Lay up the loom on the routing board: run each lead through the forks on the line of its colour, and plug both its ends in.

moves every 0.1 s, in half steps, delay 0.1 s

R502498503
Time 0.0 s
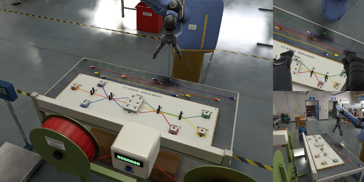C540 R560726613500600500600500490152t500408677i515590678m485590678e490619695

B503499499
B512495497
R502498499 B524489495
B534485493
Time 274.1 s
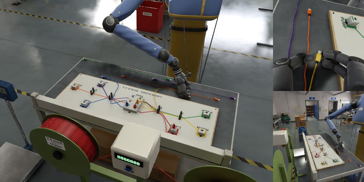C540 R600789583544582462454485413021t500478658i515522660m485522660e464681651

R501510502t500500501i500499500m500499500
R501508502t500499501i500500501
R501498502m500501501
hold
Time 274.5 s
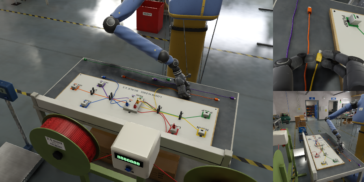C540 R600791583544582462454484413018t500479658i515520659m485519659e464682652

Rm500502502
R503498500
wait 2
Rt500501500i500499500m500501502
Rt500505500i500495500m500496501
hold
Rt500505500i500495500m500495500
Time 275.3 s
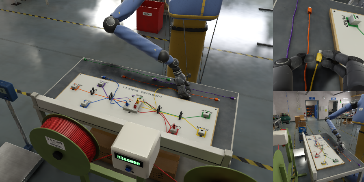C540 R600791583544582462454484413018t500479659i515519660m485520660e464682652

Rt500504500i500495500m500495500
Ri500495500m500495500
Rt500498500i500495500m500500501
Ri500495500m500501500
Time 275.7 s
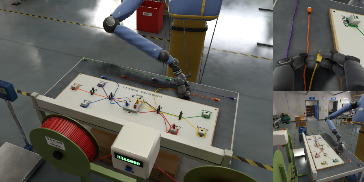C540 R600790583544582462454484413008t500484659i515513660m485516660e464682652

Rt500500499i500500499m500499500
Rt500505498i500499499m500496499
Rt500508497i500497498m500494498
Rt500508496i500495497m500493497
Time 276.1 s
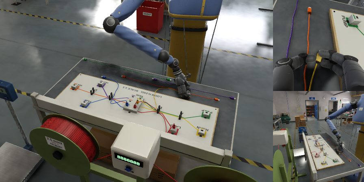C540 R600791583544582462454484413008t500483659i515510660m485516660e464682652

Rm500492497
Rt500507496i500497498
hold
Ri500499500m500491496
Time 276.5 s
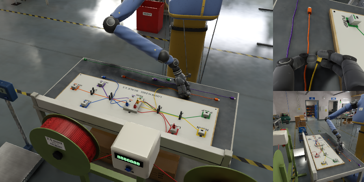C540 R600791583544582462454484413003t500485658i515505657m485516660e464682652

Rt500507496
hold
R501498502
R501494502
R500494497
R499496491t500505497i500501501m500492497
R499500491t500503499i500503502m500494498
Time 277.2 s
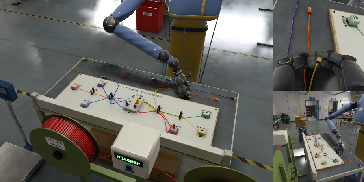C540 R600790583544582462454484413003t500485658i515505657m485516660e464682652

R499502496i500502502
R500502500t500502499i500501500m500497499
R501502502t500500499i500498499m500501500
Rt500499499i500500498m500502500
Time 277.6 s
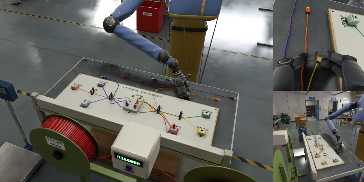C540 R600790581544582462454484413004t500485659i515507659m485516660e464681651

Rt500497499i500502499m500504500
Rt500496500i500504500m500505501
Rt500492501i500513502m500509501
Rt500494500i500513502m500510501
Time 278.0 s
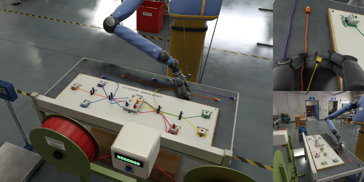C540 R600791581544582462454484413008t500482658i515507657m485518659e464682651

Rt500497500i500511502m500509501
Rm500507501
hold
hold
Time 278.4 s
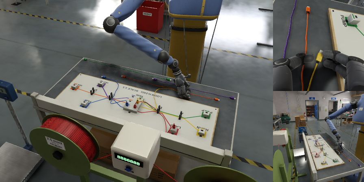C540 R600791582544582462454484413023t500477658i515520659m485525660e464682652

Rm500504501
hold
Rm500503501
hold
Ri500501501m500503502
R500500497
R500502497m500502502
R501498502
R501498502
hold
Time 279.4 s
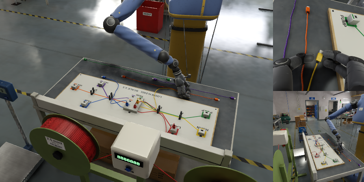C540 R599791582543582462454484413024t500477659i515521660m485525660e464682652

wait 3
R500498497m500502501
R499496498
hold
R500500500
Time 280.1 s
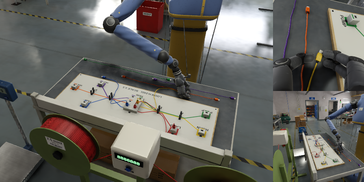C540 R599791581543582462454484413023t500477659i515521660m485525660e464682652

Rt500504500i500496500m500497500
Ri500495500m500495500
Rt500504500i500495500
Rt500503500i500495500m500495500
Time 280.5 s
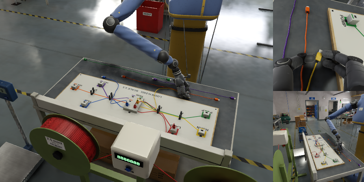C540 R599791581543582462454484413017t500480658i515518660m485522660e464682652

Rt500503500i500495500m500495500
Ri500495500m500495500
Rt500503500i500495500m500495500
Rt500503500i500495500m500495500
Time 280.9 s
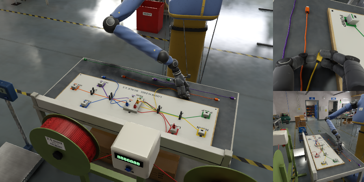C540 R599791581544582462454484413009t500483659i515513660m485517660e464682652

Rt500499500i500495500m500500501
Rt500501498i500499498m500498499
Rt500504497i500498498m500496498
Rt500507496i500497497m500494497
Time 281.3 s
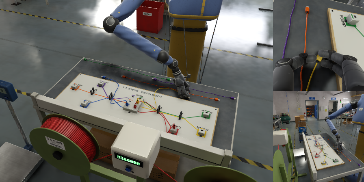C540 R599791581544582462454484413006t500484658i515508659m485516660e464681652

hold
Rt500507496i500496498m500493497
Rt500507497m500492497
hold
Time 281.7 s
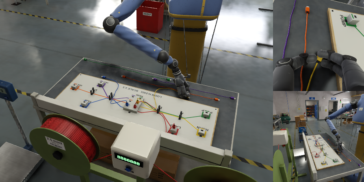C540 R599791581544582462454484413004t500485658i515505657m485517660e464682652

Rm500491497
R504498502t500509496i500498500m500489496
R504492502t500514492i500494497m500485493
R503484500t500515491i500493497m500484492
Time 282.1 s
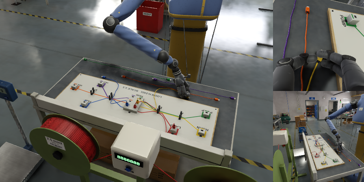C540 R599790581544582462454484413002t500486658i515503657m485517661e464682652

R506470501498498501500t500512492i500496498m500484492
R516458501500496503500t500509495i500500501m500486494
R536452499497490507500t500506496i500502501m500488494e513480463
R559452497495482511500t500507496i500501501m500487494e532482442
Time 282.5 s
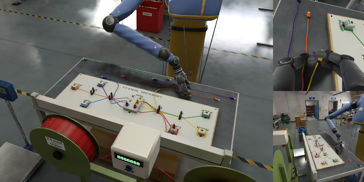C540 R601784581543582463456483412000t500487659i515500656m485518661e464680651

R587454494493474515500e557486419
R610458495491468519500t500509494i500499499m500486493e583488400
R620460492491464521500t500511493i500497498m500485492e602484389
R625458491491462521500t500509494i500499499m500486493e617480388
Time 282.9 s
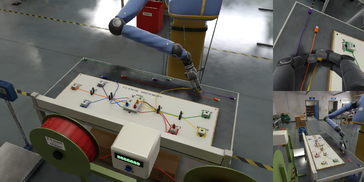C540 R621775580541585466478474406001t500486659i515501656m485518661e476677634

R626458493489462523500t500511493i500498499m500484492e628474390
R626460493489462523500t500512492i500497498m500483491e637466396
R624462494491464521500t500514491i500496498m500482491e644462405
R621462493491464521500t500515490i500495497m500481490e644458415
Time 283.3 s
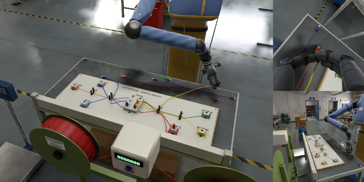C540 R644768578537588470506465406000t500486659i515500656m485518661e503672611

R620462495491464521500e649456426
R618464496491466521500t500516490i500495497m500479489e649456439
R606476497491470519500e632466456
R588492498492476513500e604478474
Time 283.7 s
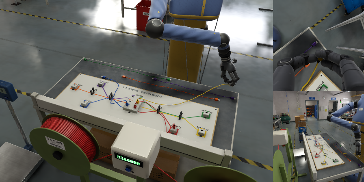C540 R673760577531591473539462416000t500487659i515499656m485518662e535663594

R563512501496484508500t500513492i500497498m500481490e571496488
R541528502498490501500e540514501
R530538503
R522542504500498497500
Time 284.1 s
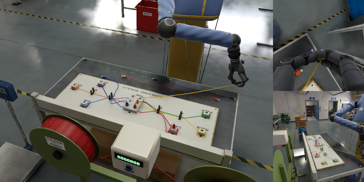C540 R685764576529592474550462422000t500487659i515499656m485518662e552661591

R519542506t500514491i500496497m500480489
R515536504499500496500t500512493i500498499m500482491
R512526503t500509495i500499500m500484492
R508514501t500507496i500501501m500486493
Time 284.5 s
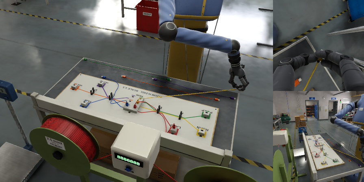C540 R688773577531592474549461422000t500487659i515499656m485518662e555668593

R508506504t500508495m500485492
hold
R504498502500498500500t500510494i500498499m500484492
Rt500512493i500497498m500483491e500492497
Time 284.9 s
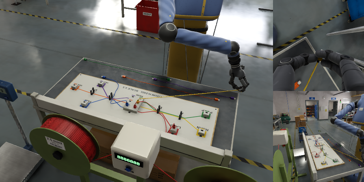C540 R689774577532591474549461422000t500486660i515500657m485517662e555670594

Rt500513492i500496497m500482490
Rt500515491i500495497m500480489
Rt500516489i500494496m500479488
R497492502
R490482500t500517489
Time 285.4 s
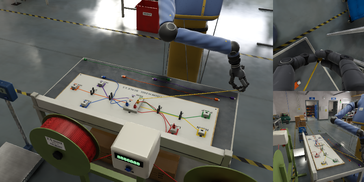C540 R689774577532591474550461422000t500487660i515499656m485517662e555668594

R482468496500502503500
R472452488501504502500t500516490i500495497
R459436478503508500500t500512492i500497498m500481489e459460488
R448424466506510498500t500514491i500496497m500480488e446450487
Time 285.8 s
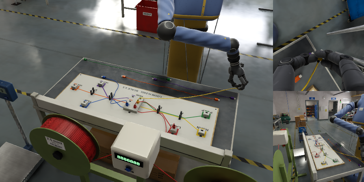C540 R685768575531591474549461422000t500487660i515499656m485518662e551665593

R443414455508510497500t500516490i500495496m500479487e434448491
R436410445508512494500m500478487e426450497
R435408441510514493500i500494496e423450499
R433410442511516492500e425450502
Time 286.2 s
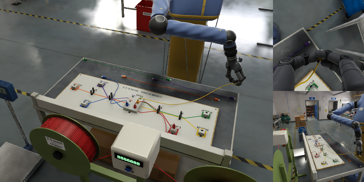C540 R672750566532592476541464416000t500487660i515499657m485518662e537654591

R436408443511516492500
R435408441511514495500
R435410441511514495500
R437408440511514492500e441452511
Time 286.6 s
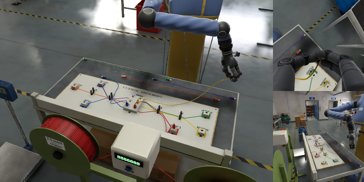C540 R657730553535591479529469410000t500487660i515499657m485518662e522643592

R436410443511514492500e442452512
R435408441510514493500i500495496e449454512
R436410443510516493500e457458512
R436408443510516493500e459456512
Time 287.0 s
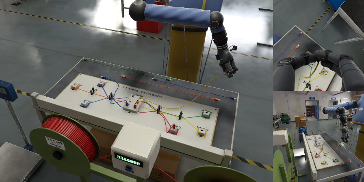C540 R643711540539591482517474405000t500487660i515499657m485518662e509633594

R436410443510514493500e464456511
R435408441510514493500e468456511
R435410441510514493500t500512493i500497498m500480489e473458510
R437408444510514493500t500510495i500499499m500483490e477452509
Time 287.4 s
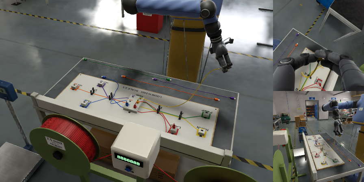C540 R628691527542589485504481402000t500487660i515499657m485518662e501623597

R438412446510514493500t500507496i500501500m500484491
R442418448508514494500t500508496e481428509
R453432455506510495500e492432506
R461440464505506496500e495456504
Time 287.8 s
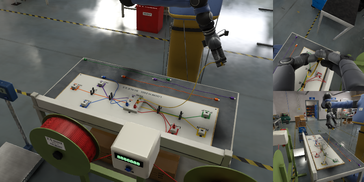C540 R614673515546588487493488401000t500486660i515500657m485517662e496610599

R472460476t500509495i500499499e500464503
R480472482501502502500t500508496e498460504
R487482489e501474502
R495488496e503486500
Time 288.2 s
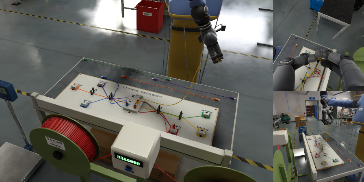C540 R607663508547588488490491401000t500486660i515500657m485517662e495600600

R500494500
hold
hold
hold
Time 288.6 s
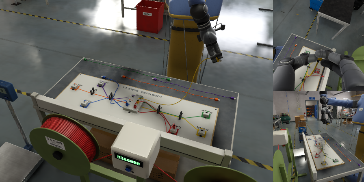C540 R605662507546588487490491401000t500486660i515500657m485517662e495598601

hold
hold
hold
hold
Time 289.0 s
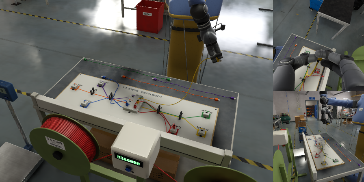C540 R605662507546588487490491401000t500486660i515500657m485517662e495598601

R504498502
hold
hold
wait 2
R503502508
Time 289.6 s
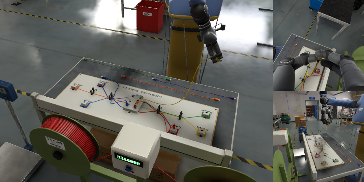C540 R606662507546588487490491401000t500486660i515500657m485517662e495598600

R503508510
R503514518499500498500
R502522523
R500530527
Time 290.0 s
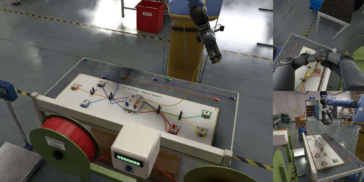C540 R605665510547587487490491401000t500486660i515500657m485517662e493600601

R499532526
R495534516
R493534510
R492532506
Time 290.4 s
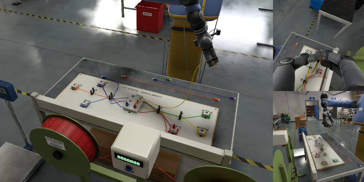C540 R604673514547587487490491401000t500486660i515500657m485517662e489605603

R493532507e488520504
R497530517e485516506
R500526524
R499526526
